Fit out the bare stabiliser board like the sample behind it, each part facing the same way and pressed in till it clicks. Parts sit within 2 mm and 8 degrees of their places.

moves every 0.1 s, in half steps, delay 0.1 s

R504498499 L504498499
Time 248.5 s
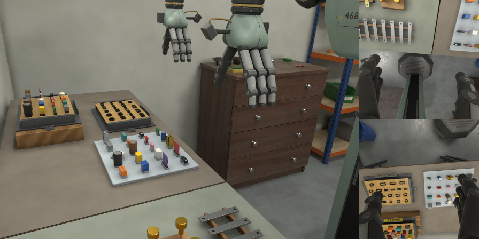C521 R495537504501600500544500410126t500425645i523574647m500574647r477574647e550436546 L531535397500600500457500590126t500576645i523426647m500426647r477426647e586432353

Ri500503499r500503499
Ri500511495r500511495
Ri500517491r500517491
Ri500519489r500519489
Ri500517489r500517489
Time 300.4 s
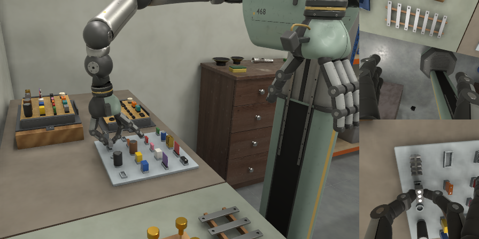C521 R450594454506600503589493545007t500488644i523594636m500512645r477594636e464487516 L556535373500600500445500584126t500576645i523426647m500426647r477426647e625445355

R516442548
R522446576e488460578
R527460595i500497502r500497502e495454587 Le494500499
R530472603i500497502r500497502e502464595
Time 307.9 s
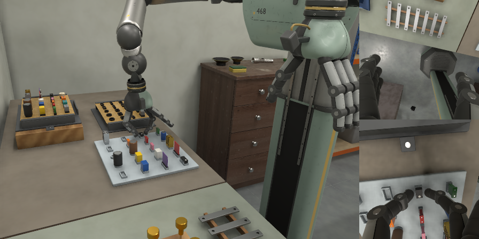C521 R471599478507600504589493544016t500483645i523602629m500516646r477603629e462488539 L556535373500600500445500584126t500576645i523426647m500426647r477426647e625445355

Rt500504500m500496500
Rt500504500m500496500
Rt500504500m500496500
Rt500503499m500494498r500499500
R500496502t500512495i500496504m500481491r500497503
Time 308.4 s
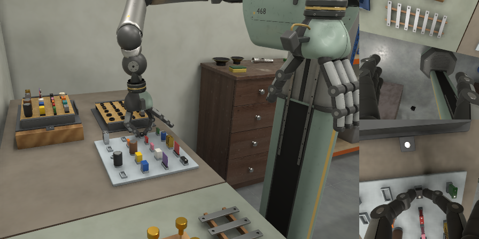C521 R471599478507600504589493544009t500486645i523602629m500513647r477602629e462488539 L556535373500600500445500584126t500576645i523426647m500426647r477426647e625445355

R500490502t500522488i500494505m500466479r500494505
R500478502t500529482i500494505m500459469r500494505
R498466512i500494505m500460470r500494505
R491456525t500528483i500494505m500459470r500494505e502472528
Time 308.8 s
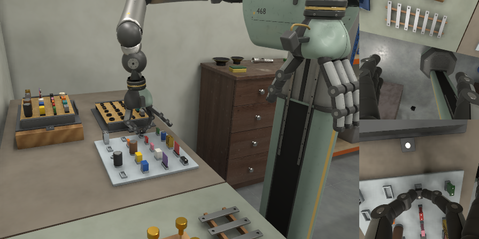C521 R470595479506600504589493544005t500488644i523596635m500511645r477596634e462486541 L556535373500600500445500584126t500576645i523426647m500426647r477426647e625445355

R482456551i500493505r500493505e504468546
R473462570
R468470583
R463474590i500496502r500495503
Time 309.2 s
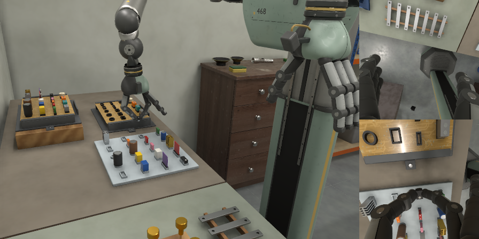C521 R464586492506600504589493544005t500488643i523589640m500511645r477589639e465480555 L556535373500600500445500584126t500576645i523426647m500426647r477426647e625445355

R464482593i500495503r500494503
R464486592
R464490593i500495503r500495502
R462492592500500500500r500495502
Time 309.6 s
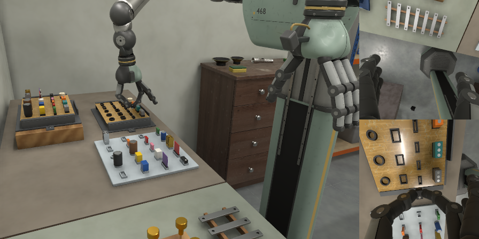C521 R455583512506600504589493544005t500488643i523584642m500511645r477583643e471479573 L556535373500600500445500584126t500576645i523426647m500426647r477426647e625445355

R460494594i500498501r500495502e532496558
R462496592e531496548
R462500594e530500544
R464504592500500502500e529504537
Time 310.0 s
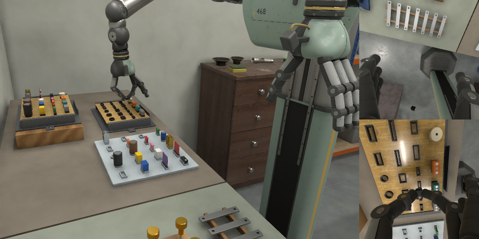C521 R446583532507600504589492544005t500488643i523582644m500511645r477579644e479479584 L556535373500600500445500584126t500576645i523426647m500426647r477426647e625445355

R462508592i500499500r500499501
R465512583
R474520566
R480526551i500497501
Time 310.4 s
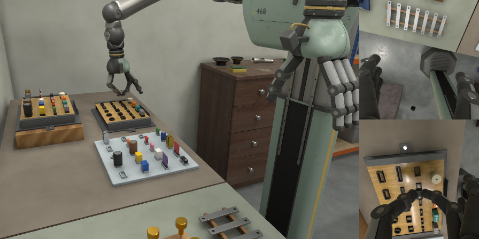C521 R438586549506600504589493544005t500488643i523581644m500511645r477578645e484480590 L556535374500600500445501584126t500576645i523426647m500426647r477426647e625445355

R491524525
R499520508
R502510500500500502500
hold
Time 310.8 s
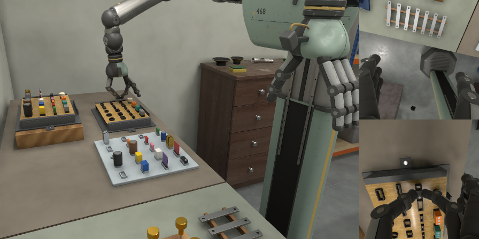C521 R437591553506600504589493544005t500488643i523579645m500511645r477578645e483481590 L556535373500600500445501584126t500576645i523426647m500426647r477426647e625445355

hold
hold
hold
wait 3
R504500497
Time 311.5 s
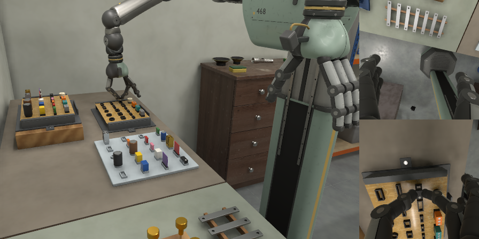C521 R437591553506600504589493544005t500488643i523579645m500511645r477578645e483481590 L556535373500600500445501584126t500576645i523426647m500426647r477426647e625445355

R503504496
R502510498
R502512500
R500516500
